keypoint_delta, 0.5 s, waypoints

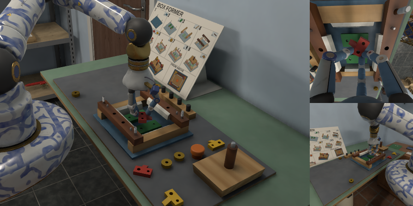R -34 530 841, 0 100 0, -100 0 -4, 16, tips 0 -30 148, 8 5 147, -7 6 148. Base. Camera 609, 2 51 86, 100 -3 0

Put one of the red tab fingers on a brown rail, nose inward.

R414454537473500510507498496t500513496i495492496m504492496
